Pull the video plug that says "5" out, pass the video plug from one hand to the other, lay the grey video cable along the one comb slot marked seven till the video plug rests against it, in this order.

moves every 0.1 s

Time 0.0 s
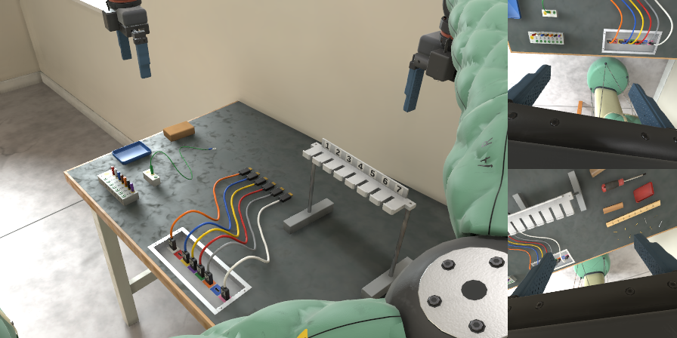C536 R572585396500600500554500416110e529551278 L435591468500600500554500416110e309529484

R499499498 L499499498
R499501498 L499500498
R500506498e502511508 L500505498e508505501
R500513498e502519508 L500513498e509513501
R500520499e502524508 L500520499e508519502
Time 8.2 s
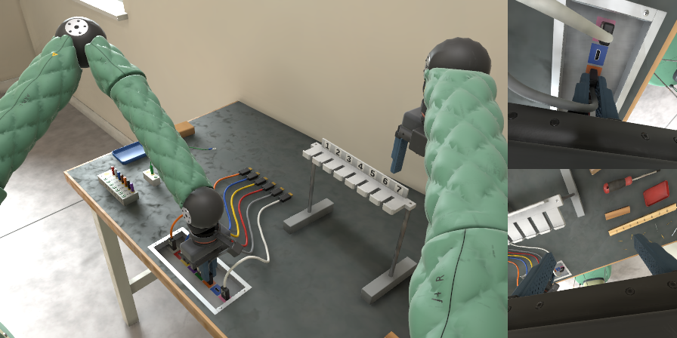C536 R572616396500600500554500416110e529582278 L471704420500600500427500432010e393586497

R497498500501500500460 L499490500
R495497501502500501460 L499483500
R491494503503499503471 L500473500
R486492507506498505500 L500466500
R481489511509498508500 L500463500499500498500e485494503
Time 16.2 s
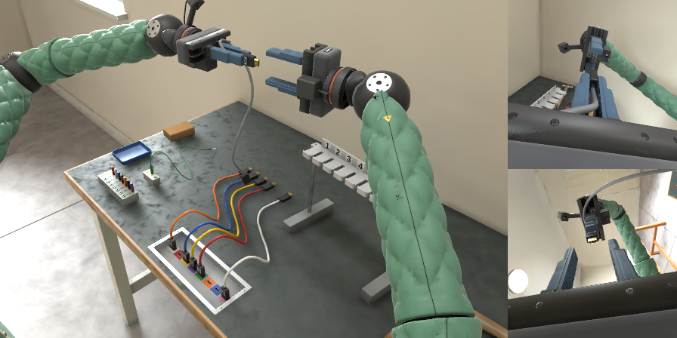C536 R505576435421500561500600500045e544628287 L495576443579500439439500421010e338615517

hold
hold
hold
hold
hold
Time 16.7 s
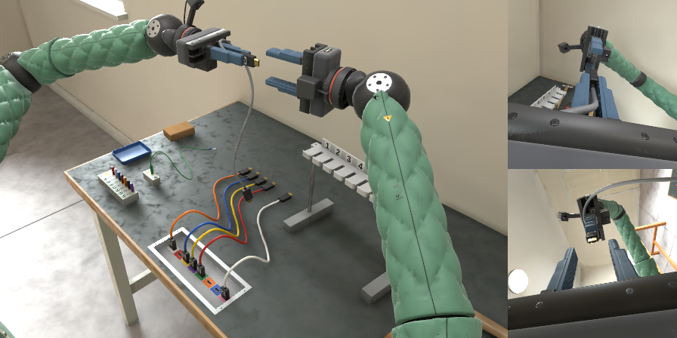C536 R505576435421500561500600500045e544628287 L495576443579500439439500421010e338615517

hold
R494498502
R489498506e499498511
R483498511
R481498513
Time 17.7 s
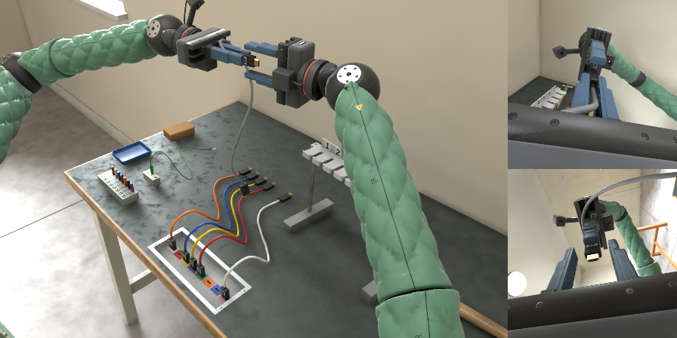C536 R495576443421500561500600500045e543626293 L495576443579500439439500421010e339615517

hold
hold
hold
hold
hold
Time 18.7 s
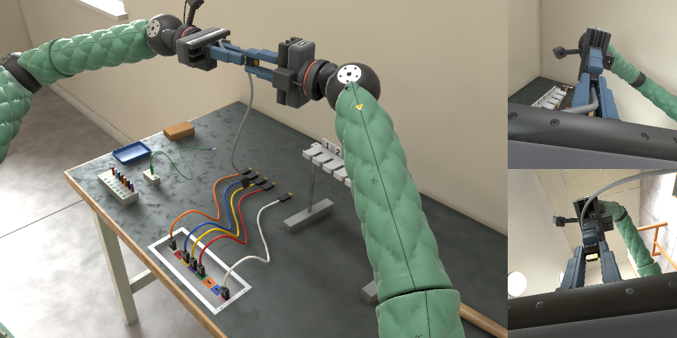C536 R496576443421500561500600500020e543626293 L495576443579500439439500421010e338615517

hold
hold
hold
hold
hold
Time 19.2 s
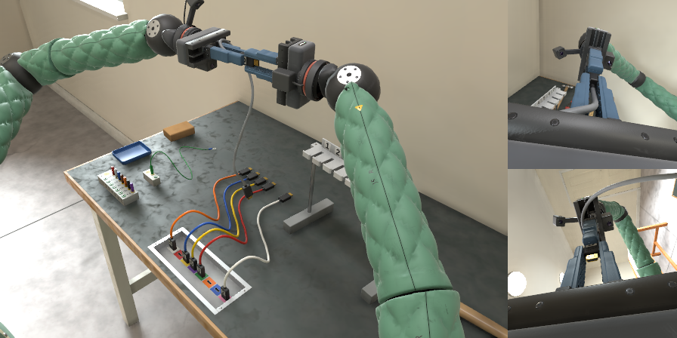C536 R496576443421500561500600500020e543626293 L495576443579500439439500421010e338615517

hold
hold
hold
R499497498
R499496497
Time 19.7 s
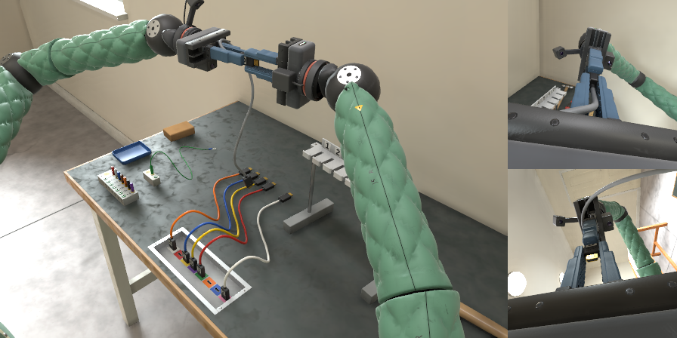C536 R496576443421500561500600500020e543626294 L495576443579500439439500421010e338615517

hold
hold
L500500498
hold
R499497498
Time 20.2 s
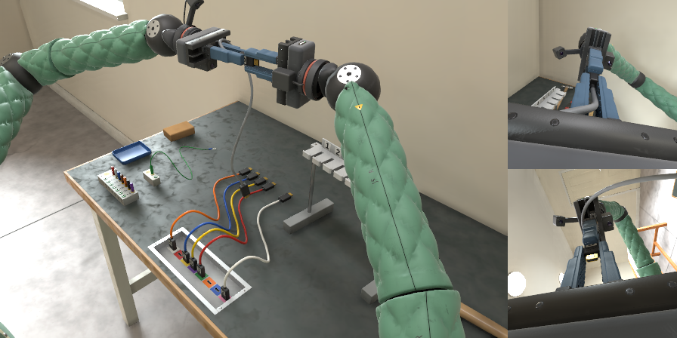C536 R496576443421500561500600500020e543626293 L495576443579500439439500421010e339616517

hold
L499498498500500500500
hold
L500499498
hold
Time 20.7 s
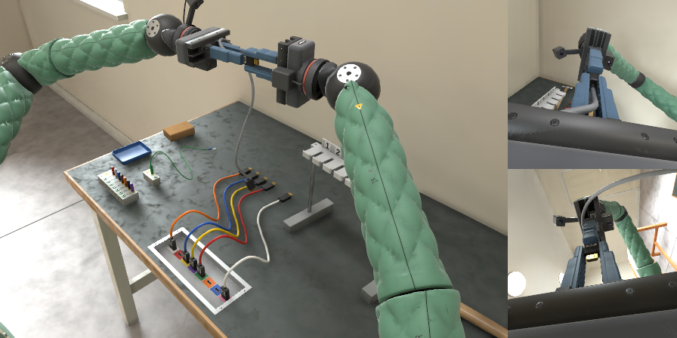C536 R495576443421500561500600500020e543626293 L495576443579499439439500421010e339616517

L499498498
L499498498
hold
R500498498500500500500
hold
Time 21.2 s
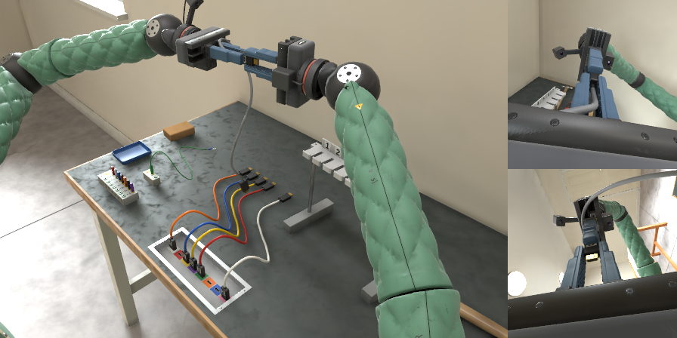C536 R495576443421500561500600500020e543626293 L495575443579499439439500421010e339616517

hold
hold
hold
L499499498500500500522
hold
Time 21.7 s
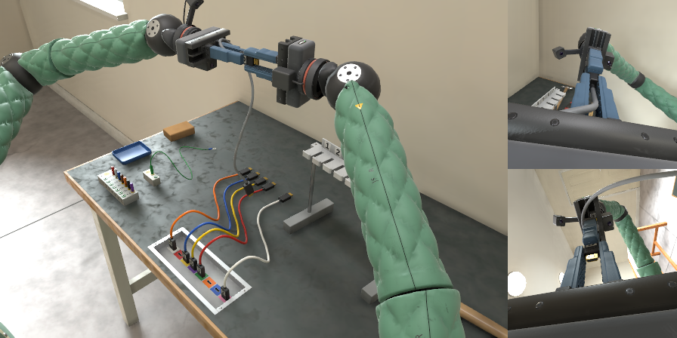C536 R495576443420500561500600500020e543625293 L495576443579499439439500421010e339616517

hold
L499498498
hold
R501498496499500499500 L497499501
R503497493497500497500 L492500504501499501500
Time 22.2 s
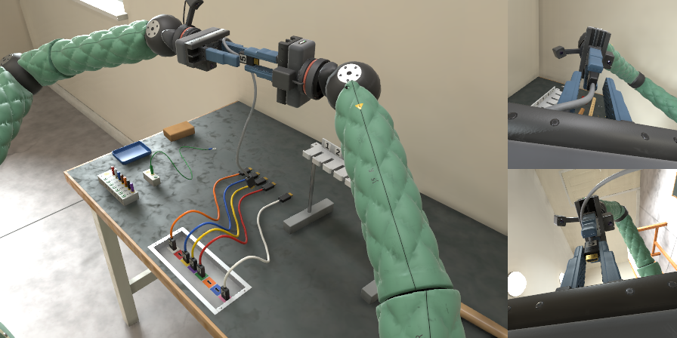C536 R496575442421501561500600499020e543625293 L494576444579499439439500421032e338616517

R507494487494501494500 L484499511
R511492481492502491500 L474498517
R514489476489502489500 L468499522e472514500
R516489474487502487500 L465498526e465508497
R517488473487502487500 L464498527e464506495
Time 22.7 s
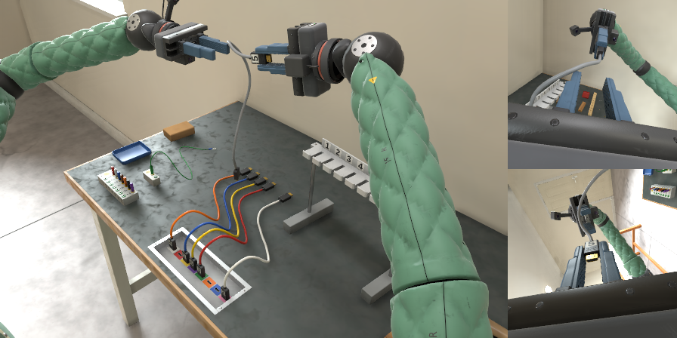C536 R502572433425524561517597482020e540609284 L481576454580500440440500420032e322620516

R519488472487502487500e488463488 L463498527e465509495
R519488472487502487500 L466498524e469508494
R519488472487503486500 L469499523
R519488473487503487500 L476499517
R519487472486503487500e487470499 L484499511
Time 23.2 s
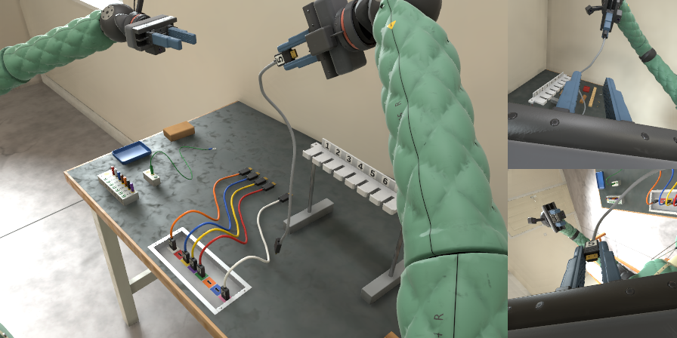C536 R512566420436552556536585461020e533591276 L464576467580500440440500420032e304625513

R519490472486502486500e486471500 L492498504
R518492473487502486500e487474502
R517501477487502487500e489480504
R515514483487502487500
R514529490487503487500
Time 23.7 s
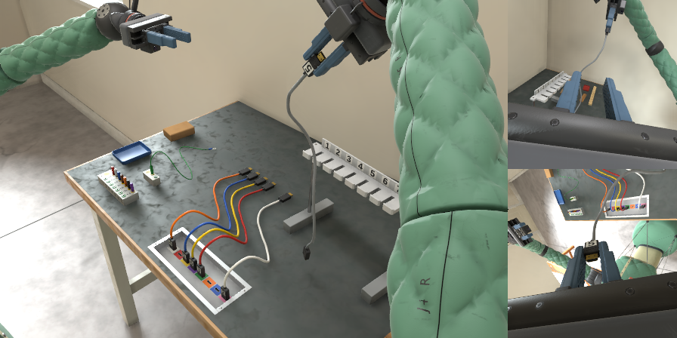C536 R522564407454578542551562441020e526578273 L461576469580500440440500420032e302626512

R514539493486503487500e498495507
R513544495487502487500e499496508 L499499499
R512545495487502487500e499498509
R512546495487502487500e500499511 L499498498
R513545496487503487500e501500513
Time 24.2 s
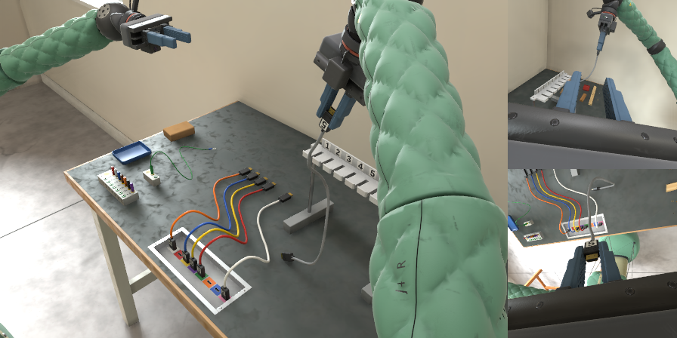C536 R529588405477595521560531426020e525576274 L461576469580500440440500420032e302626512

R514544497488503487500e501500515
R515543498489502488500e502501517
R516537501491501491500e503504518
R520533504494501494500e505508519
R523529507497501496500
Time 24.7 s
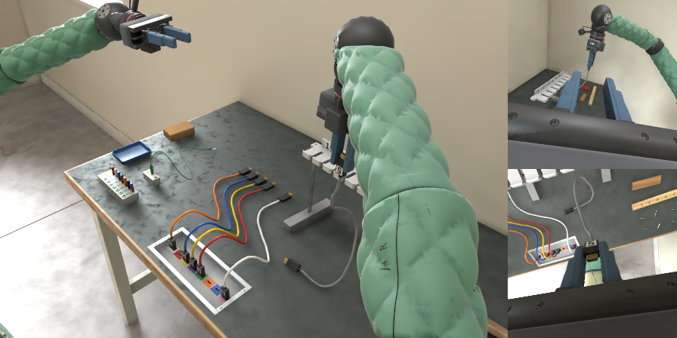C536 R539613405498600501560502420020e526576280 L461576469580500440440500420032e302626512

R525524509
R524521510
R523519509
R517514507
R510508504e503505514
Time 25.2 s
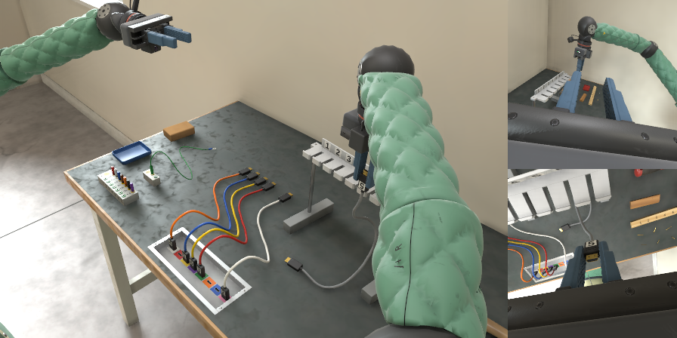C536 R552625411500600500560500420020e529583286 L461576469580500440440500420032e302626512

R505503501
hold
hold
hold
R500499499
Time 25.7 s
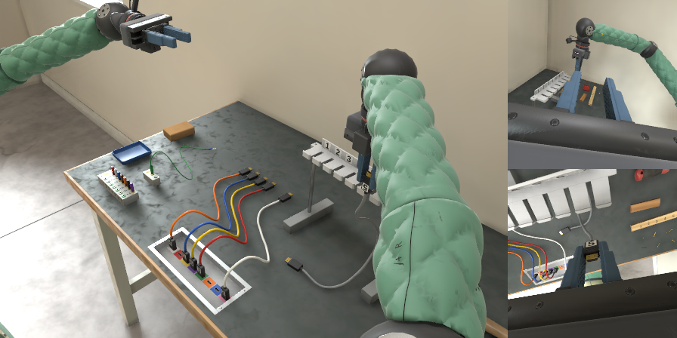C536 R553626412500600500560500420020e529583287 L461576469580500440440500420032e302626512

hold
hold
R499499499
hold
hold
R503502499
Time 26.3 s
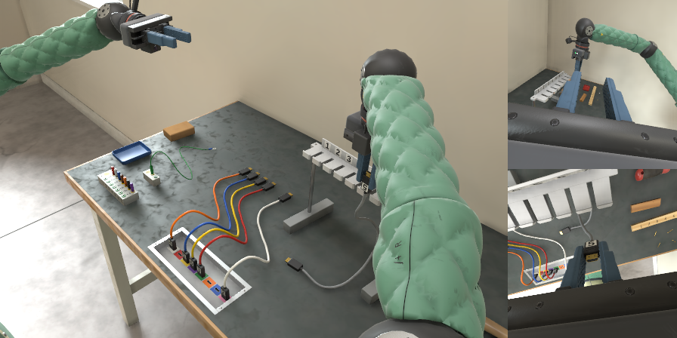C536 R553626412500600500560500420020e529583287 L461576469580500440440500420032e302626512

R507507500
R510511500
R513513501
R513512502
R512510503
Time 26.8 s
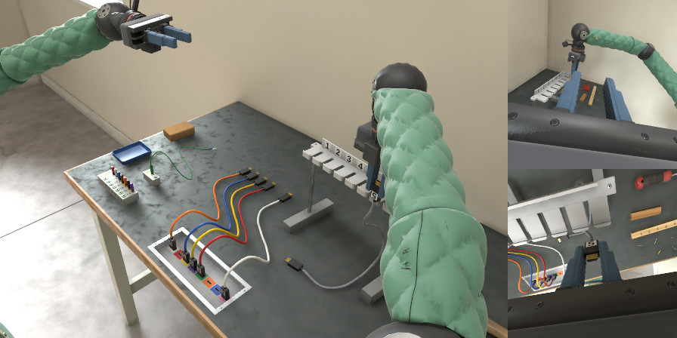C536 R560633414500600500560500420020e531587289 L461576469580500440440500420032e302626512

R512505504
R511501505
R510499506
R510499506e500503519
R509501506
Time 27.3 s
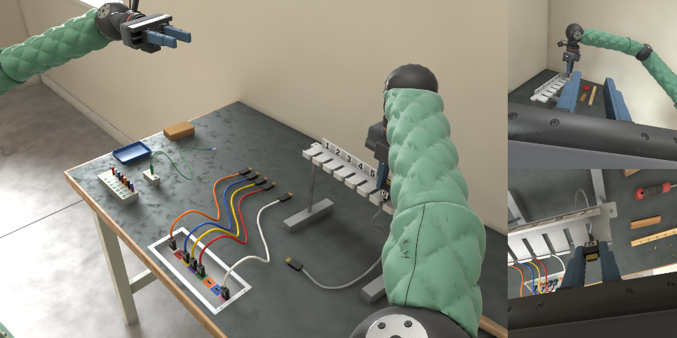C536 R566635418500600500560500420020e532588294 L461576469580500440440500420032e302626512

R507501504
R506501503
R504500502
R501500500
hold
hold
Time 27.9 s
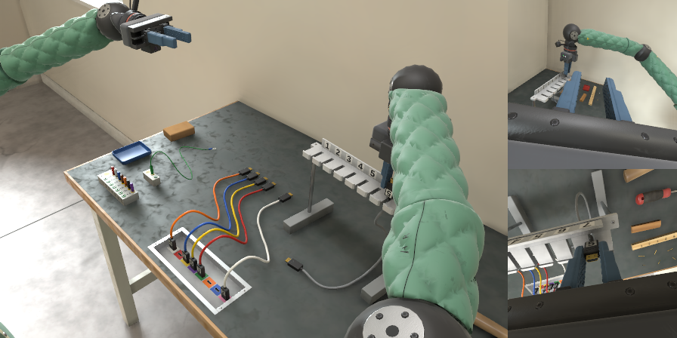C536 R568636419500600500560500420020e532589297 L461576469580500440440500420032e302626512

hold
hold
R500500499
R500501499
R499503499
R499505499
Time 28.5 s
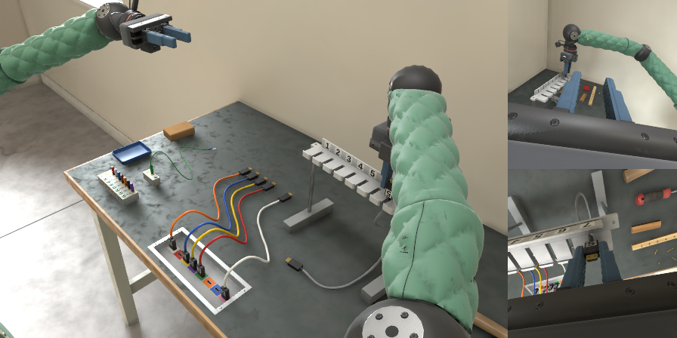C536 R568636419500600500560500420020e532589297 L461576469580500440440500420032e302626512

R500499498
hold
hold
hold
hold
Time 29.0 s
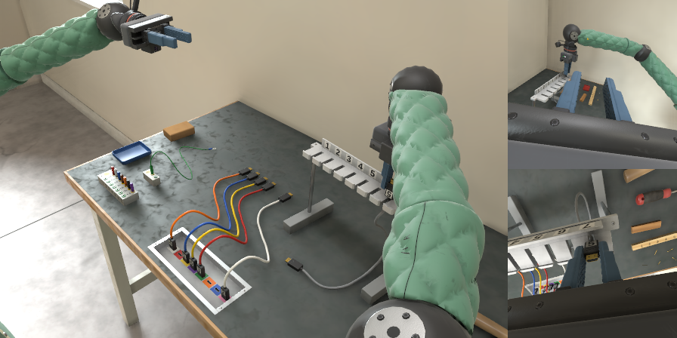C536 R569636419500600500560500420020e532590297 L461576469580500440440500420032e302626512

hold
R499498499
hold
R500499499500500500530
hold
hold
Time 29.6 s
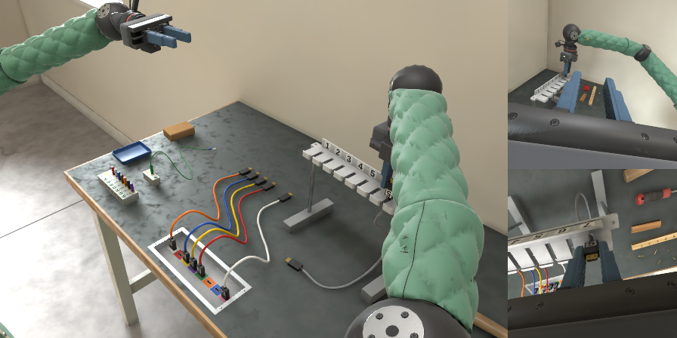C536 R568636419500600500560500420020e532590297 L461576469580500440440500420032e302626512

hold
hold
hold
R498496498
R497491497
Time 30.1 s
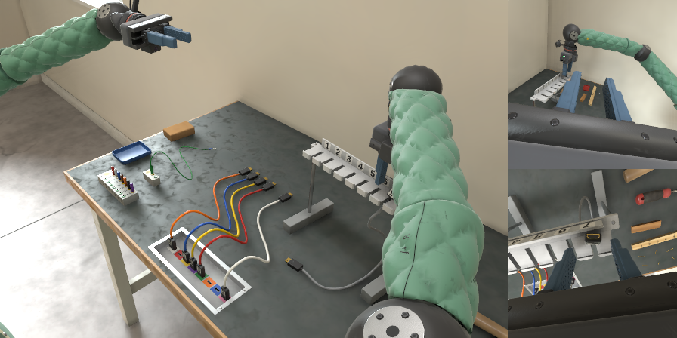C536 R568636419500600500560500420050e532589297 L461576469580500440440500420032e302626512

R495485495
R491476491
R485470487
R478467483e494486492
R474467480e493485489
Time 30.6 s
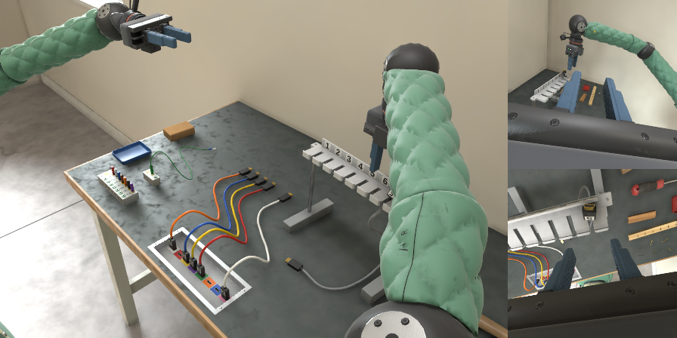C536 R562623415500600500560500420050e530583292 L461576469580500440440500420032e302626512

R472468478e493486486
R475474480
R481480485
R489488491
R495494495
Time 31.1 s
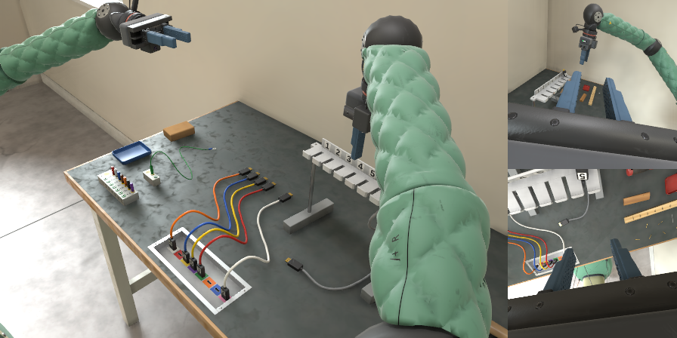C536 R550611406500600500560500420050e526577283 L461576469580500440440500420032e302626512

hold
hold
hold
hold
hold
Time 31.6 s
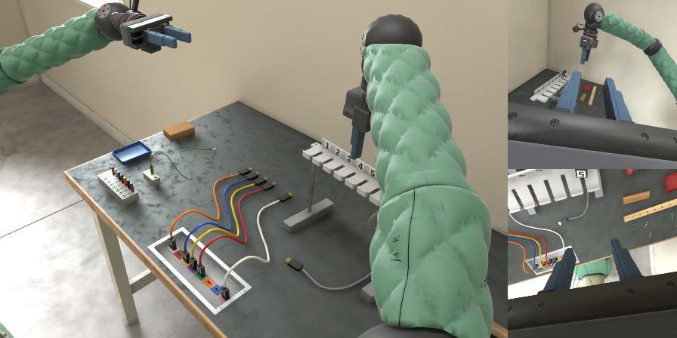C536 R550611406500600500560500420050e526577282 L461576469580500440440500420032e302626512

hold
hold
hold
hold
hold
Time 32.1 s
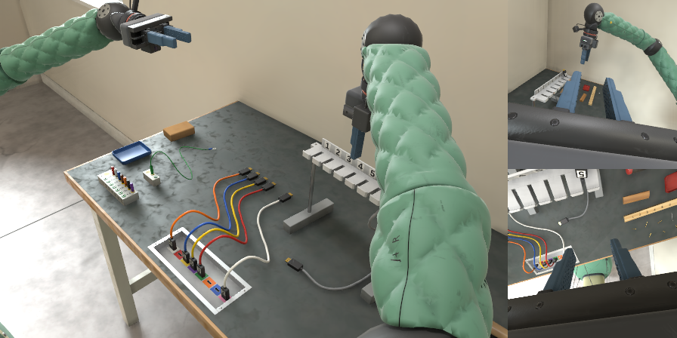C536 R550611406500600500560500420050e526577282 L461576469580500440440500420032e302626512

done
